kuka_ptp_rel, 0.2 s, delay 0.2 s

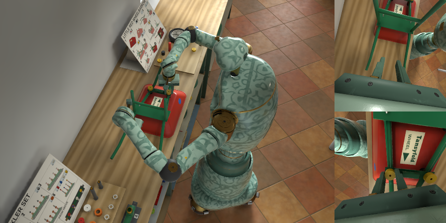R joints 94 24 -85 112 -132 116 -61, 415 -58 956, 0 0 -100, 94 34 0, 26. L joints 104 66 -77 99 -102 112 -89, 474 297 1086, 0 -42 -91, -100 0 0, 30. Torso joints 293. Base. Camera 63 1087 2391, 18 -57 -80, -95 -30 0

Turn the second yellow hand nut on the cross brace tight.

R: PTP_REL {A1 -2.77, A2 -0.42, A3 3.21, A4 0.11, A5 -4.39, A6 4.53, A7 14.96}
R: GRIP(0.0)
L: PTP_REL {A1 0.12, A2 0.00, A3 0.03, A4 0.03, A5 -0.01, A6 0.12, A7 0.01}
